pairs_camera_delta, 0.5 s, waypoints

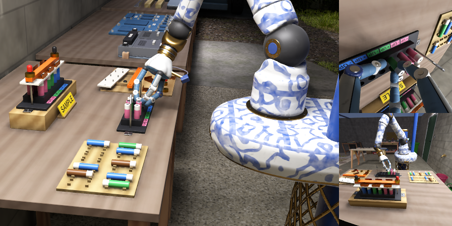R -84 -44 1364, -47 88 -11, -53 -37 -76, 22, tips 0 -29 146, 13 6 151, -13 5 150. Base. Camera 557, 5 -92 -39

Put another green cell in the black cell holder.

position x=+0 y=+1 z=+0 rotation rx=+0.1 ry=+0.0 rz=-0.1 grip=+27 thumb thumb_x=+0 thumb_y=-29 thumb_z=+1 index index_x=+5 index_y=+3 index_z=+0 middle middle_x=-8 middle_y=+6 middle_z=-1 | base forward=+0 left=+0 turn_left=+0.0
